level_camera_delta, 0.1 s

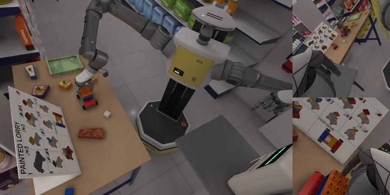R -244 766 616, -1 100 1, -83 0 -56, 39, tips 12 14 134, 16 88 136, 7 49 68, -11 47 60. L 622 489 396, 1 100 0, 100 -1 -9, 55, tips 11 -2 134, 16 -100 136, 7 -47 80, -11 -44 71. Base. Camera 867, 13 77 62, 99 -16 0

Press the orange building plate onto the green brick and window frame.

R500500500500500500498t500500500i500500500m500499501r500500500 L500500500500500500499t500499500m500500500r500500499 B500500500
